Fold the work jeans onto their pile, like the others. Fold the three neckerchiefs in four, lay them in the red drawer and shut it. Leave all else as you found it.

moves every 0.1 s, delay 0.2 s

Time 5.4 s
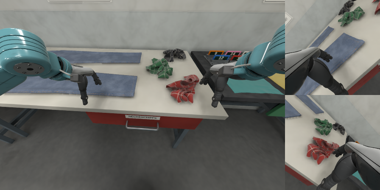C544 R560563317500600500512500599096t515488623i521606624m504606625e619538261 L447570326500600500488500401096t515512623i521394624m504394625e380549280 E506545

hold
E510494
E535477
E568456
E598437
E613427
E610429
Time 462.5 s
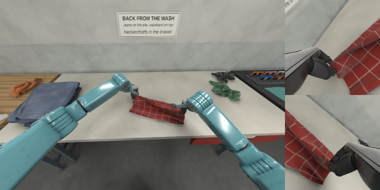C542 R557617339500600499534501594000t512544622i517555625m504553624e593597266 L485616371500600499465499406000t516452622i523446626m503455623e427575297 E500542

R492490479497498501500 L491487475497500501500
R492492479497499501500 L491490475
R492496479496498501500i502481491m501492496 L491493476498500500500
R492499480496498501500 L492497476497500500500
R493503481496498501500t506523489 L492502476497500501500
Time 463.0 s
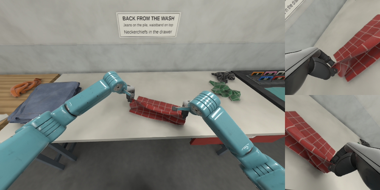C542 R553611328498600494531507595000t512544622i518555625m504553624e593598265 L480609358498600496465496406000t516452622i523446626m503454623e417577293 E500542

R493506481496498501500i497482492 L492506476497501501500
R493510481495498501500i496483492 L491510476496500501500
R493512482495498501500t505523489 L492512477496500501500
R493514483496499501500 L492514478497500501500
R494514483496499501500 L492514479497500502500
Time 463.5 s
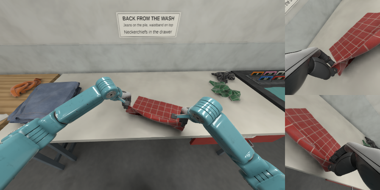C542 R549615317496599485527515595000t513545622i522553625m504553624e593601261 L475612344497600491465490407000t516452622i523446626m503455623e409580287 E500542

R494512484496498501500 L493512480497500501500
R495510485496498501500 L494510482497500501500
R495509487497498501500 L494510483497500501500
R496509487497499501500 L494509484497500501500
R496508488497499500500e502501495 L495508486497500501500
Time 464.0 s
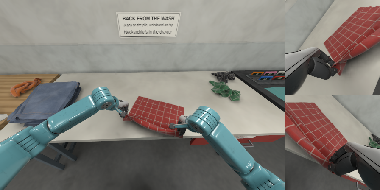C542 R546620309495598479524521595000t513545622i522553625m504553624e592603256 L472618334495599487465486407000t516452622i523446626m503455623e404583283 E500542

R496507489497499500500 L495508487497500501500
R496506491498499501500 L496507488497500501500
R497505492498499501500 L496506490
R498504494498499500500 L498505492498500501500
R498503495 L498504495
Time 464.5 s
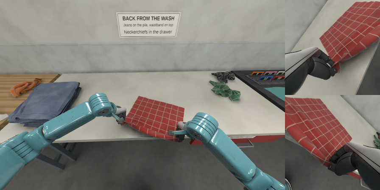C542 R544624304494597475522526594000t513545622i522553625m504553625e593604253 L469622327493598482466481408000t516452622i523446626m503455623e401585279 E500542

hold
hold
L500500500
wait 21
R501500504 L501499505500501500500
R501499507 L502499510
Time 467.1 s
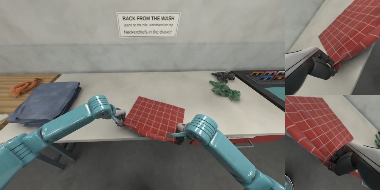C542 R543625302495596474521527594000t513545622i522553625m504553625e593605252 L468623325493598481466479408000t516452622i523446626m503455623e400585278 E500542

R502499511500501501500 L504499516500501500500e506494510
R503498513501501500500 L505498519500502500500e508494511
R503498515501502500500 L505497521
R503498515501502500500 L506498521500502500500
R504499515501502500500 L506498522
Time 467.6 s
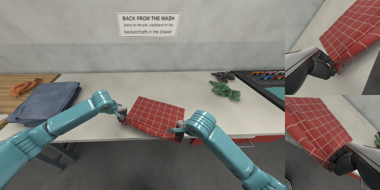C542 R544624307494596474522526594000t513545622i522553625m504553625e592604254 L470623332492598480464479409000t516452622i523446626m503455623e403584282 E500542

R504498515 L507498522500502500500
R504498515502501500500 L507497522501501499500
R505498516502502500500 L507497521
R506498516501503500500 L508497522502501499500
R506499516501503500500 L509497522503501499500
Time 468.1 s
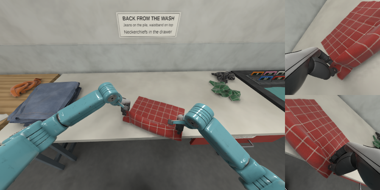C542 R547623316493597477526524594000t513545622i522553625m504553625e591603258 L474621345492598481462479410000t516452622i523446626m503455623e411581288 E500542

R507499516502502500500 L509497522503500499500
R507498516502502499500 L509497522503500499500
R508499516501503499500 L510497522503500499500
R507499517502503499500 L510498522503500499500
R508500517503503499500 L510500522503500499500
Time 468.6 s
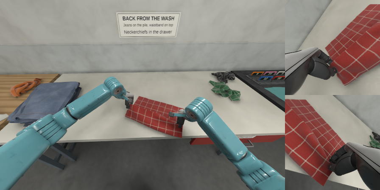C542 R550623324493597479530522593000t513545622i522553625m504553625e591601262 L479620356494599485461484410000t516452622i523446626m503455623e419578293 E500542

R508500517503503499500 L509501522504500499500
R508501517504503499500 L509503523504500498500
R507502518504502499500 L509504523505500498500
R507503517504502499500 L509505522505500498500
R507503517504503498500 L509506521504500499500
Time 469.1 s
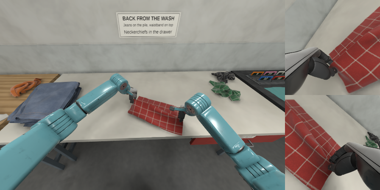C542 R554623333494599484535517592000t513545622i522553625m504553625e591600264 L484621367496599490460489409000t516452622i523446626m503455623e426576296 E500542

R507504516505503498500 L508506520504500499500
R506505514504502499500 L508506518504500498500
R505505512504501499500 L507507516
R505505512504500498500 L507507515503500499500
R505507512504500498500 L506508515
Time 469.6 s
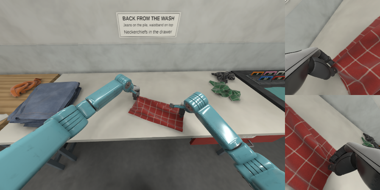C542 R558625341496599491539510592000t513545622i522553625m504553625e590599266 L488624378499600496460496408000t516452622i523446626m503455623e436574298 E500542

R505508511504500499500 L506509514502500499500
R504508510504500499500 L505509512502500499500
R504507508503500499500 L504509509
R502506506502500499500 L503507507502500500500
R502505504502500499500 L502505505
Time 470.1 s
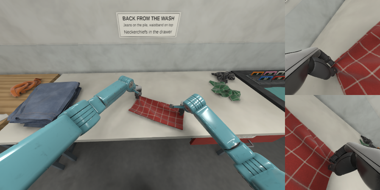C542 R560629347498600497539503592000t513545622i522553625m504553625e590599266 L491628385500600499460500408000t516452622i523446626m503455623e448569299 E500542

L501503503
hold
hold
hold
hold
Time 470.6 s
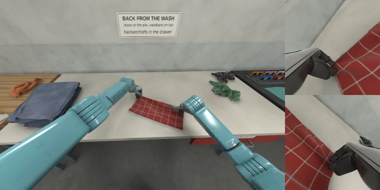C542 R561630349499600499539501592000t513545622i522553625m504553625e590599266 L492630386500600501460501408000t516452622i523446626m503455623e457564299 E500542

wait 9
R500500501t505522489i498483492 L500500501501499499500t502480490i496521490
R500500502t504512495i498490496m500496498 Lt501489495i497514494m501500499
R501500503t503497500i500501499m500503500 L499500500502500499500t500505501i498502498m500491501e485508502
R501500503t503492502i501504500m500504501 L500500500502500499500t499509503i499500499m500491502e484506501
R501500504t503486502i501510500m500509500 L501500499502500499500t500516503i499495499m500490501e487505501
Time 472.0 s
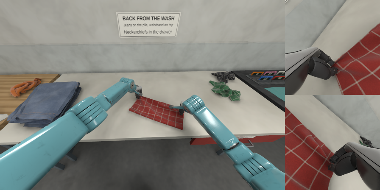C542 R561630349499600500539501592000t512544622i520553625m504553625e590599266 L492630387501600502461502408000t516452622i522445626m504454623e455565299 E500542

R501500504t502490502i500506501m500504501 Lt500514503i499499499m501491502e490503501
R502500504t500491500i500508500m500507500 L500500501502500499500t500512501i499493500m501490501
R502500503t500497500i500502500m500502500 Lt500502500i500498500m500497501
R502499504t500494500i500506500m500507500 L500500501501500499500t500503500i500494500m500495500
R502500504t500498500i500502500m500503500e502496503 L500499501501500499500t500500499i500498500m500499500
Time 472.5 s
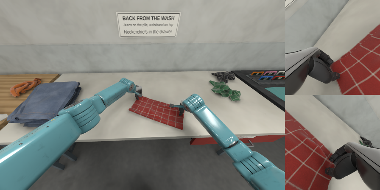C542 R562630351499600499539501592017t515531624i521563625m504562625e590599267 L492630387503600506461506408015t515469625i521440625m504439625e449567300 E500542

R501500504t500493500i500507500m500507500 L500500501502500499500t500504500i500495500m500496500
R501500504t500498500i500502500m500502500 Lt500502500i500498500m500499500
R501500504t500493500i500507500m500507500 L501500500502500500500t500504500i500496500m500496500
R502499504t500497500i500502500m500502500 L501499501t500502500i500498500m500498500
R502499504t500493500i500507500m500507500 L500498501501500499500t500504500i500497500m500496500
